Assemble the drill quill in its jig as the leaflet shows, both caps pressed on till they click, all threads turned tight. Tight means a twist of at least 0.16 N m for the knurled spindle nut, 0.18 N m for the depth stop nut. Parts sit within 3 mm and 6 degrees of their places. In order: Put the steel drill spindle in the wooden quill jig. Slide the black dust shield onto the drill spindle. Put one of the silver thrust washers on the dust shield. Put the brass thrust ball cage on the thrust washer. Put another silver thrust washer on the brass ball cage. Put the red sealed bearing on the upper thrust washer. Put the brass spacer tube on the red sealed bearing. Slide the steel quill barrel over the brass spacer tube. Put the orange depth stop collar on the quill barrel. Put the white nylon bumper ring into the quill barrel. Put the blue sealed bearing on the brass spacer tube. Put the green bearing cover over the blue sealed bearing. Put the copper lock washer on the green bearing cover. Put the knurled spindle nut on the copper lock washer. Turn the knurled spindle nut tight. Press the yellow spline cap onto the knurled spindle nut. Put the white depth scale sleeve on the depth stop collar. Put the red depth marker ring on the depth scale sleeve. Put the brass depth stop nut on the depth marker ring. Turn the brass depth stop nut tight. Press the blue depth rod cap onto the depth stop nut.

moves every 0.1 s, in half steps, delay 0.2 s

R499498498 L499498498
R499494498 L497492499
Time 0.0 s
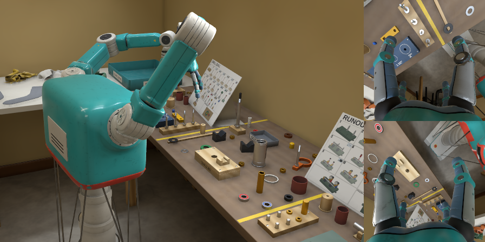C522 R505606586500600500442500582126t500427623i572500623m500572623r428500623e508543514 L484630686499600500558500419126t500573623i573500623m500427623r427500623e413587696

R497482499e511492500 L497482499e501498502
R497468499e515482500 L497468499e503490503
R497456499e514472498 L499456498e503478501
R497448497e513470499 L499448498e504470500
R497448499e511466500 L499446498e504468498
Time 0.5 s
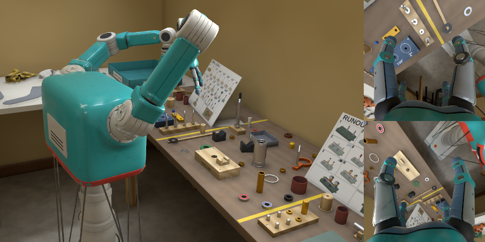C522 R505601586500600500442500582126t500427623i572500623m500572623r428500623e510541514 L484626686499600500558500419126t500573623i573500623m500427623r427500623e413586696

R500452500e509466500 L497452499e502468499
R500456500e509466500 L498458501e500468500
R499456498e509466500 L498456501e502466499
R497456499e508464499 L499454498e502464499
R497458499e509464500 L499458498e502466499
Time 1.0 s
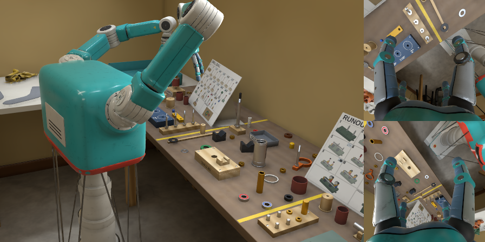C522 R505588586500600500442500582126t500427623i572500623m500572623r428500623e513532514 L484613686499600500558500419126t500573623i573500623m500427623r427500623e414578696

R497458499e509464500 L499458498e500466500
R499454498e509466500 L498454501e502464499
R499456498e511468500 L497456499e502466499
R497458499e513470501 L499460498e503470501
R497466499e516472502 L499466498e501472502
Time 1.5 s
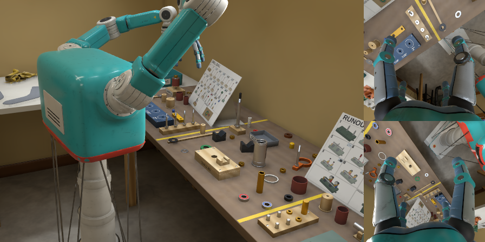C522 R505577586500600500442500582126t500427623i572500623m500572623r428500623e515522514 L484602686499600500558500419126t500573623i573500623m500427623r427500623e414568696

R499478498e516484502 L500478500e501482502
Re512498503 Le501496502
hold
L497496499
R498496501
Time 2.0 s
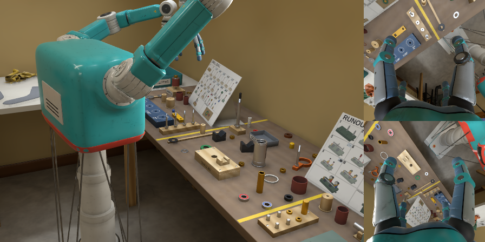C522 R505572586500600500442500582126t500427623i572500623m500572623r428500623e518517515 L484596686499600500558500419126t500573623i573500623m500427623r427500623e415562696

hold
R504496498500498500500t500507500i494500500m500494500r506500500 L493498499500498500500t500493500i493500500m500507500r507500500
R522496495500494500500t500512500i488500500m500488500r512500500 L481502502500492500500t500488500i488500500m500512500r512500500e478490505
R542498492500488500500t500511500i489500500m500489500r511500500 L467508504500486500500t500489500i489500500m500511500r511500500e463486510
R565498489500482500500t500509499i490500499m500490499r510500499 L450512505500478500500t500491500i489500500m500511500r511500500e446492515
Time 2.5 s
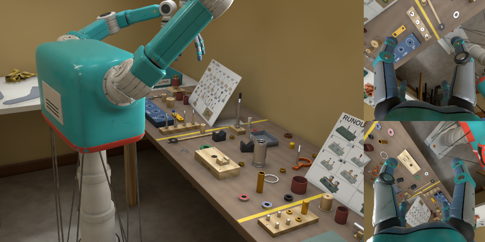C522 R506571586500600500442500581123t500432624i569500624m500569624r431500624e519517515 L483597686499600500559500419123t500568624i568500624m500432624r432500624e414562696

R582496488502476499500t500506500i490500500m500490500r510500500 L437516506500472500500t500494500i489500500m500511500r511500500
R595496487502474499500t500505500i489500500m500489500r511500500 L427520508500468500500t500495500i489500500m500511500r511500500
R598496485500472500500t500505500i488500500m500488500r512500500 L423520510499466498500t500495500i489500500m500511500r511500500
R598498485499472498500t500506500i489500500m500489500r511500500 L423522510500466500500t500494500i489500500m500511500r511500500
R592498486499474498500t500508500i489500500m500489500r511500500 L423522510500466500500t500493500i489500500m500511500r511500500
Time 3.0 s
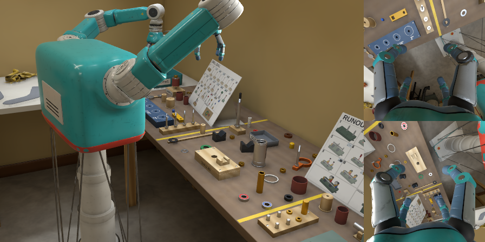C522 R527571583500600501427499568093t500445623i551500623m500551623r449500623e525523511 L468602688500600500577500436093t500555624i551500623m500449624r449500623e399561700

R582498488500478500500t500508500i488500500m500488500r512500500 L423520510500466500500t500492500i488500500m500512500r512500500
R566496491500482500500t500509500i488500500m500488500r512500500 L423520510500466500500t500491500i489500500m500511500r511500500
R547496492501486497500t500508500i488500500m500488500r512500500 L425520509500466500500t500491500i495500500m500505500r505500500
R528496494501490497500t500512500i487500500m500487500r513500500 L427520508500470500500t500489500i495500500m500504500r505500500
R511496495t500512500i487500500m500487500r513500500 L437516506500474500500t500498499i495500499m500505499r505500499
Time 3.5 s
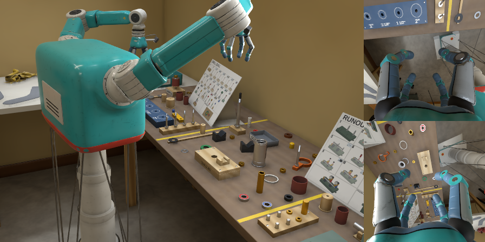C522 R549571580499600500414499552064t500457623i534500624m500534624r466500624e530530511 L447608691500600500593500463065t500543624i535500624m500465624r465500624e377561700

R501498497t500512500i494500500m500494500r506500500 L450512505500478500500t500490498i483500495m500517495r517500495
Rt500513499i495500499m500495499r505500499 L463508505500484500500t500495500i499500500m500501500r501500500
Rt500504499i495500498m500495498r505500498 L476504504500490500500t500490498i491500497m500509497r509500497
Rt500508496i483500493m500483493r517500493 Lt500499501i507500502m500493502r493500502
Rt500504500i499500500m500499500r501500500 L497498497
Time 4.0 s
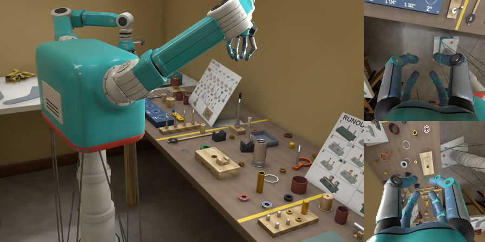C522 R552571579500600500413500549033t500475623i522500623m500522623r478500623e531531511 L434612692500600500599500483044t500532623i526500622m500474622r474500622e361559696

Rt500502502 L499498498t500503501
Rt500500502
Rt500503498i495500498m500495498r505500498 Li502500500r498500500
Rt500502500i501500501m500501501r499500501
R497494499i502500501m500502501r498500501 L497496499
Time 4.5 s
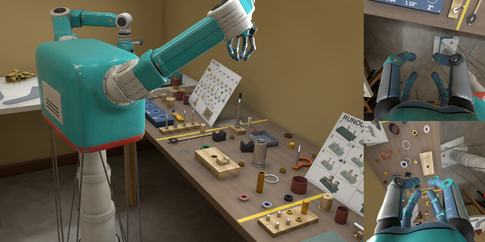C522 R552572579500600500413500549026t500479623i519500623m500519623r481500623e531531511 L433612692500600500599500484049t500532623i531500623m500469623r469500623e360559696

L497494499
hold
hold
hold
B500500502
B501500508
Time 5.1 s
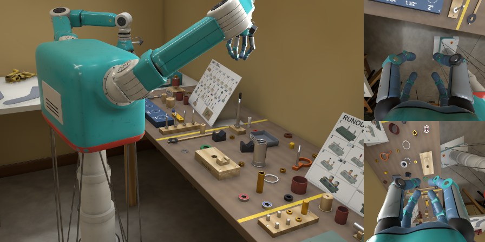C522 R552571579500600501413500549025t500481623i519500623m500519623r481500623e531531511 L433612692500600500599500484050t500532623i532500623m500469623r468500623e360559695

B503500519
L497498499500498500500 B505500532
R496496502 B506501542
B507503551
L498498501 B509504559
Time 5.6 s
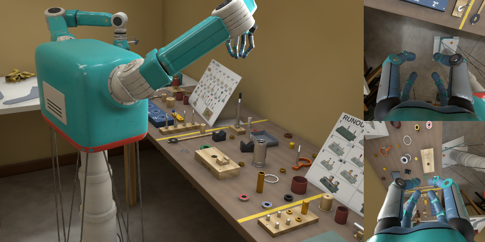C522 R552571588500600501410500543025t500481623i519500623m500519623r481500623e534531517 L426612693500600500600500491050t500532623i532500623m500469623r468500623e355559693

B510506564
B511508566
R498498501 B512510565
B512513565
B513515565
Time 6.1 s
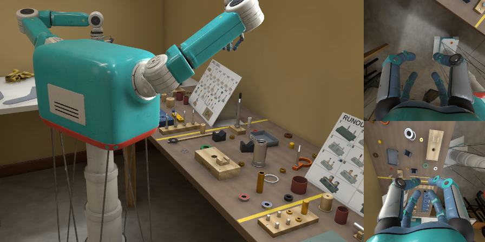C522 R547571623500600501402500519025t500481623i519500623m500519623r481500623e547531548 L398612692500600500599500517050t500532623i532500623m500469623r468500623e330559675

B514517564
R498498501 B514519558
B513521552
B513523547
L499498498 B512525538
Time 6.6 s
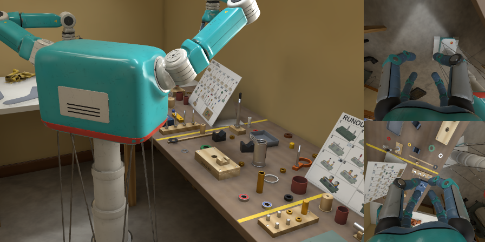C522 R530571661500600500401500489025t500481623i519500623m500519623r481500623e552531589 L368612684500600500589500545050t500532623i532500623m500469623r468500623e308559646

B510527530
R502498499 B508528521
L502496499 B505529510
B503531500
R501496493 L501496497
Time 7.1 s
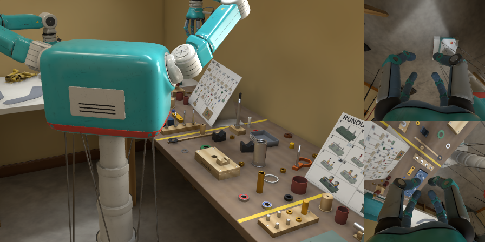C522 R515571683500600500404500471025t500481623i519500623m500519623r481500623e550531620 L351612675500600500579500561050t500532623i532500623m500469623r468500623e299559625

R499496494
hold
hold
hold
hold
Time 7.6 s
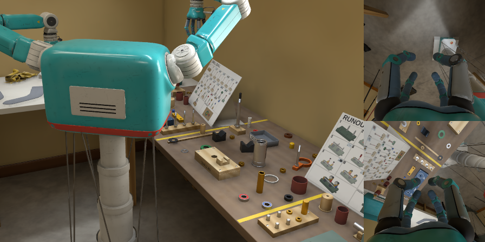C522 R516571683500600500404500472025t500481623i519500623m500519623r481500623e550531620 L352612677500600500580500560050t500532623i532500623m500469623r468500623e299559626

R513510501500498500500 B500500500
R529526502500494500500
R548544505500490500500
R562554506500486500500 L498496495
R569564507500484500500
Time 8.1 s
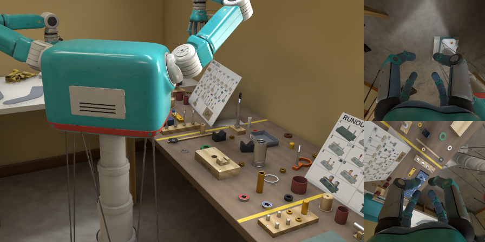C522 R521575683500600500405500469025t500481623i519500623m500519623r481500623e552532620 L353612678500600500580500560050t500532623i532500623m500469623r468500623e299559628

R572570510500484500500 L498498496
R575572511500484500500
R576570508502484499500
R577570506502484499500
R577570506500484500500 L501496497
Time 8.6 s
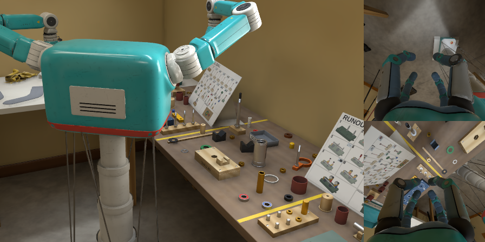C522 R539594686500600500410500456025t500481623i519500623m500519623r481500623e561542618 L352612677500600500580500560050t500532623i532500623m500469623r468500623e299559626

R579572507500484500500
R578572507502484499500 L502498504
R576570508502484499500e511532504
R573568507500486500500
R562562506500486500500
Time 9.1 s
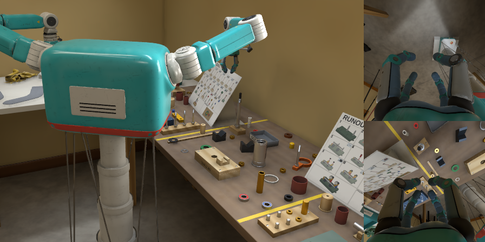C522 R560614688500600500418500442025t500481623i519500623m500519623r481500623e567552617 L352612677500600500580500560050t500532623i532500623m500469623r468500623e299559626

R548554505502488499500
R530540504502492499500
R516528502502494499500
R504514498
R501506497
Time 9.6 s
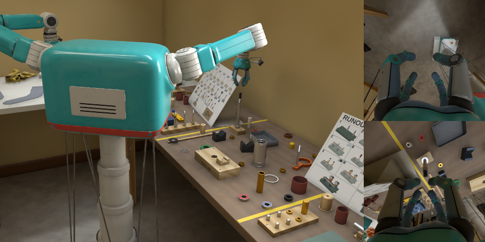C522 R574629690500600500425500434025t500481623i519500623m500519623r481500623e568561619 L352612677500600500580500560050t500532623i532500623m500469623r468500623e299559626

hold
R499500498
R499498498
hold
hold
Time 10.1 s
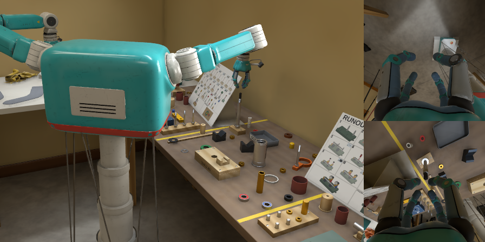C522 R574631690500600500425500433025t500481623i519500623m500519623r481500623e569562619 L352612677500600500580500560050t500532623i532500623m500469623r468500623e299559626

R503514497498500501500
R506532493
R504552494
R502564495
R499568498
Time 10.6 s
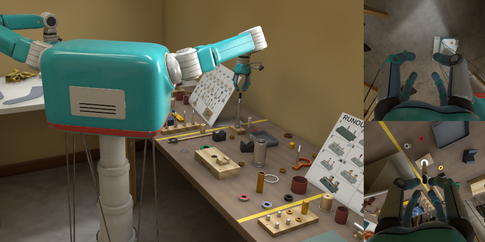C522 R575635689500600499425499434025t500481623i519500623m500519623r481500623e569564620 L352612677500600500580500560050t500532623i532500623m500469623r468500623e299559626

R499562498
R499550498
R499534498
R499516498
hold
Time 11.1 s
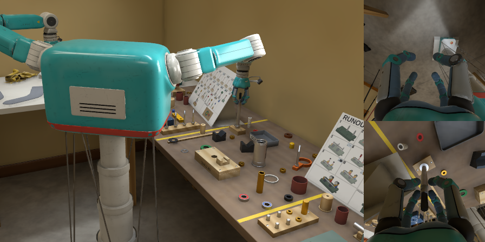C522 R575652689500600499425499433025t500481623i519500623m500519623r481500623e568572622 L352612677500600500580500560050t500532623i532500623m500469623r468500623e299559626

hold
hold
Rt500505500i495500500m500495500r505500500
hold
Rt500505500i495500500m500495500r505500500
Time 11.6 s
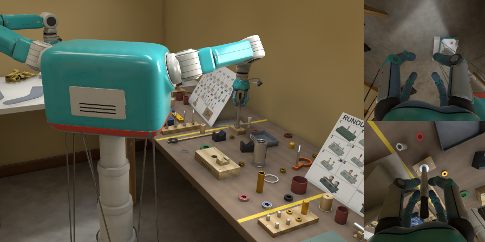C522 R575653689500600499425500433025t500481623i519500623m500519623r481500623e568573622 L352612677500600500580500560050t500532623i532500623m500469623r468500623e299559626

Rt500505500i495500500m500495500r505500500
Rt500505500i495500500m500495500r505500500
Rt500500499i499500500m500497500r506500500
Rt500505497i493500496m500493496r506500496
Rt500511494i485500491m500485491r514500491
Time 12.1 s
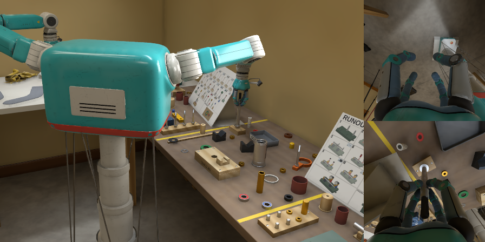C522 R575653689500600500425500433014t500487624i514500624m500514624r487500624e568573622 L352612677500600500580500560050t500532623i532500623m500469623r468500623e299559626

Rt500515491i479500487m500480487r519500487
Rt500512494i483500491m500484491r516500491
Ri484500491
hold
R499486498
R499468498
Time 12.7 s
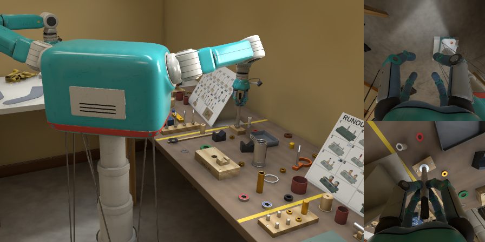C522 R575653689500600499425500433011t500488623i513500623m500512623r488500623e568573622 L352612677500600500580500560050t500532623i532500623m500469623r468500623e299559626

R502440499t500512493i483500490m500483490
R500410500t500514492i481500489m500481489r518500489
R497394497t500515491i479500487m500479487r520500487e501448487
R492388492500498500500t500516491i478500486m500478486r521500486e501446482
R473402479500496500500e506450473
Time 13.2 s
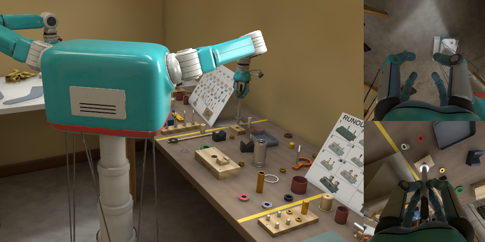C522 R575643689500600499425500433011t500488623i513500623m500512623r488500623e569568620 L352612677500600500580500560050t500532623i532500623m500469623r468500623e299559626

R447428460500496500500r521500487
R433456447500494500500
R433474447500494500500
R443486455500496500500
R458492468498496501500
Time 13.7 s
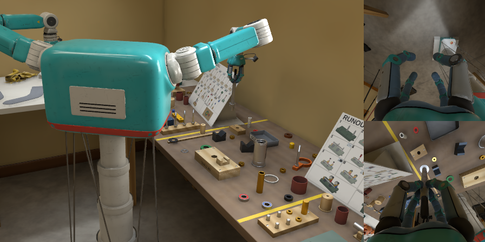C522 R565622682500600500428500431011t500488623i513500623m500512623r488500623e571556611 L352612677500600500580500560050t500532623i532500623m500469623r468500623e299559627

R474492481
hold
R497496497
hold
R499496498
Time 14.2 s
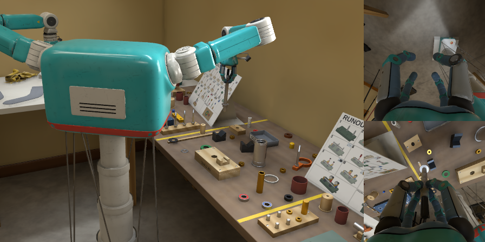C522 R555621675500600499430499429011t500488623i513500623m500512623r488500623e573553607 L352612677500600500580500560050t500532623i532500623m500469623r468500623e299559626

B496500498
B486500494
B472500489
B459500485
B448500481
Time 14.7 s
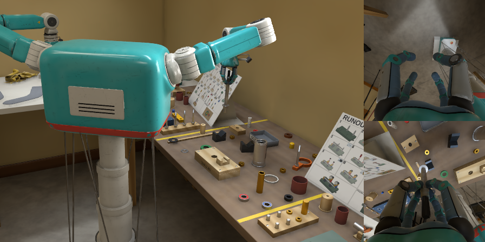C522 R556621670500600499429499430011t500488623i513500623m500512623r488500623e573553603 L353613675500600500581500559050t500532623i532500623m500469623r468500623e299559625

R498492495502500499500 B443499477
R501496497 L502498499 B442499474
B445499471
B453498473
B466497477
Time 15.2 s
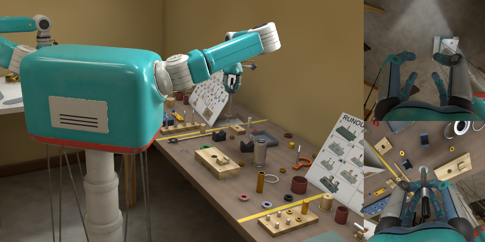C522 R556621633500600500424500434011t500488623i513500623m500512623r488500623e568553568 L353612651500600500584500554050t500532623i532500623m500469623r468500623e296559607

B480497480
hold
R501498508 L501500506
hold
hold
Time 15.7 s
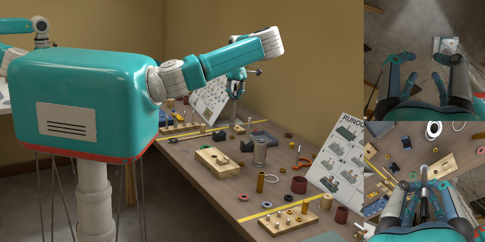C522 R557621616500600500422500438011t500488623i513500623m500512623r488500623e566553546 L355612643500600500587500550050t500532623i532500623m500469623r468500623e296559599

hold
hold
hold
hold
hold
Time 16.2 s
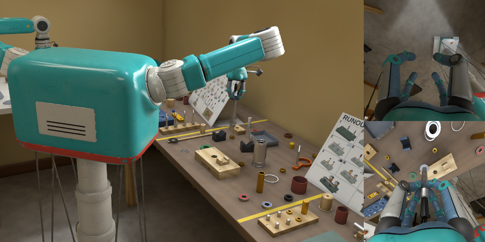C522 R557621615500600500421500438011t500488623i513500623m500512623r488500623e566553545 L355612643500600500587500550050t500532623i532500623m500469623r468500623e296559599

hold
R485496487 B500500500
R468498477500498500500
R447500460500496500500
R434504448500494500500
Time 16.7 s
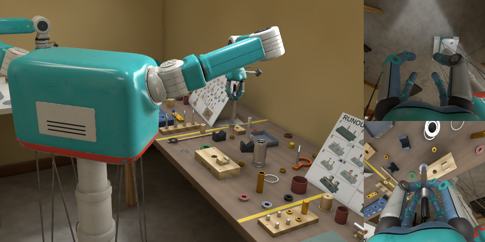C522 R555621614500600499421500438011t500488623i513500623m500512623r488500623e566553545 L355612643500600500587500550050t500532623i532500623m500469623r468500623e296559599

R430520446500494500500
R435538452500494500500
R458554468500496500500
R479562483501498502500
R495552493
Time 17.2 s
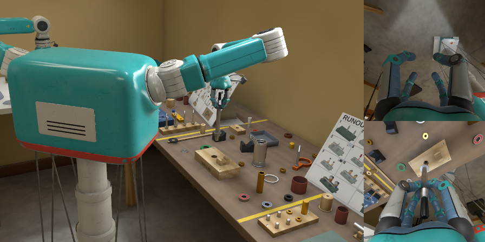C522 R538628602501600500425500434011t500488623i513500623m500512623r488500623e567553540 L355612643500600500587500550050t500532623i532500623m500469623r468500623e296559600

R499538498i478499487m501478486r521499487
R499520498i478499487m501478486r521499487
R499508498i478499487m501478486r521499487e498498505
R499500498i478499487m501478486r521499487
Ri478499486m501478486r521499487
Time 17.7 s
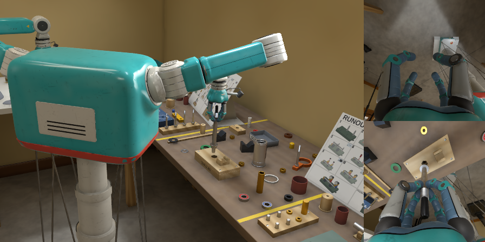C522 R537640601500600500425500434011t500488623i512500623m500512623r488500623e568558542 L355612643500600500587500550050t500532623i532500623m500469623r468500623e296559600

Ri478499486m501478486r521499487
Ri478499486m501478486r521499487
Ri478499486m501478486r521499487
Ri478499486m501478486r521499487
Ri478499486m501478486r521499487
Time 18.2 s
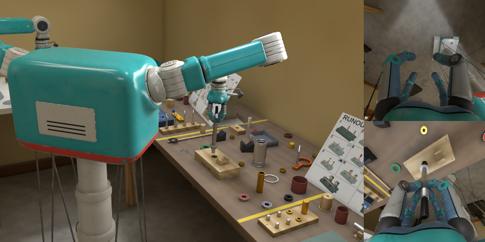C522 R537640601500600500425500434011t500488623i512500623m500512623r488500623e568557543 L355612643500600500587500550050t500532623i532500623m500469623r468500623e296559600

Ri478499486m501478486r521499487
R499496498i478499486m502478486r521499487
R504504498501500497500i478499486m502478486r521499487
R507514497i478499486m502478486r521499487
R505516498i478499486m502478486r521499487
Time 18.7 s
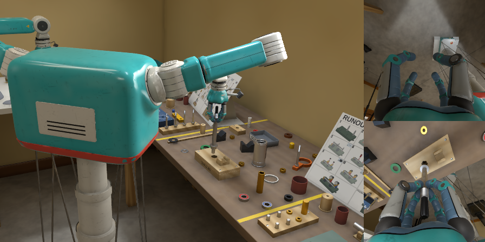C522 R537640601500600500425500434011t500488623i512500623m500512623r488500623e568557543 L355612643500600500587500550050t500532623i532500623m500469623r468500623e296559600

R502514499i478499486m502478486r521499487
R499514498i478499486m502478486r521499487
R499518498i478499486m502478486r520499487
R499522498i478499486m502478486r520499487
R499524498i478499486m502478486r520499487
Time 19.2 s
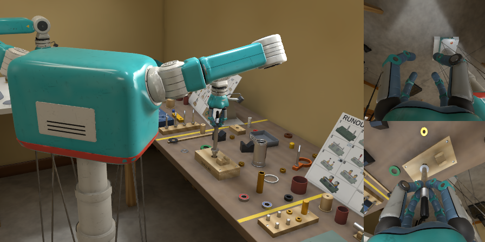C522 R538646601501600500425501434011t500488623i512500623m500512623r488500623e568559544 L355612643500600500587500550050t500532623i532500623m500469623r468500623e296559600

R499520498i478499486m502478486r520499487
R499512498i478499486m502478486r520499487
R499508498i478499486m502478486r520499487
R499506498i478499486m502478486r520499487
R500502500i478499486m502478486r520499487
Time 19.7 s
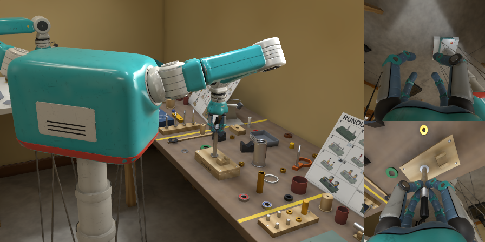C522 R538652601501600500425501434011t500488623i512500623m500512623r488500623e568562546 L355612643500600500587500550050t500532623i532500623m500469623r468500623e296559600

Ri478499486m502478486r520499487
R501500497i478499486m502478486r520499487
Ri478499486m502478486r520499487
R499502498t500512493i483499490m501483490r516499491
R499500498t500504498i494500497m501494497r506500497
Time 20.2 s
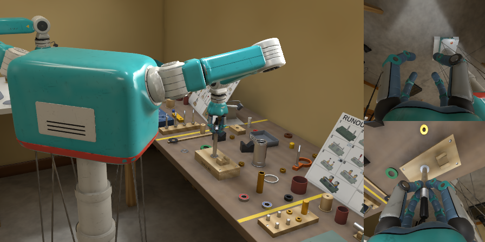C522 R538653601501600500425501434011t500488623i512500623m500512623r488500623e568563546 L355612643500600500587500550050t500532623i532500623m500469623r468500623e296559600

Rt500499500i501500500m500501500r499500500
R502498499t500498500i502500500m500502500r498500500
R502494499t500497500i503500500m500503500r497500500
R501476497t500496500i504500500m500504500r496500500
R499454498t500488500i511500500m500512500r488500500
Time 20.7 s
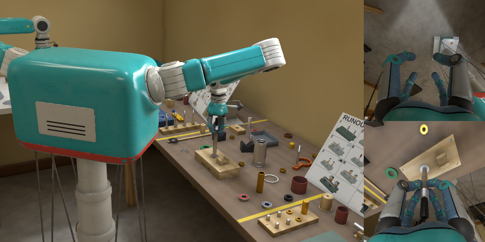C522 R538653601501600500425501434015t500486623i515500623m500515623r486500623e568563546 L355612643500600500587500550050t500532623i532500623m500469623r468500623e296559600

R500428500t500482500i518500500m500519500r482500500
R493412505499498498500m500516500r484500500e495462483
R476416524499490498500e486464513
R456434548500482500500m500504500
R441470570498480501500
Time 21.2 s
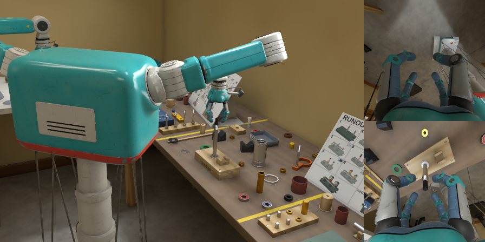C522 R537637602502600501426502433051t500468623i531500623m500532623r469500623e568557542 L355612643500600500587500550050t500532623i532500623m500469623r468500623e296559600

R434504579498480501500
R430526579500478500500
R431538576501478502500
R434546573501478502500
R436548574503478501500
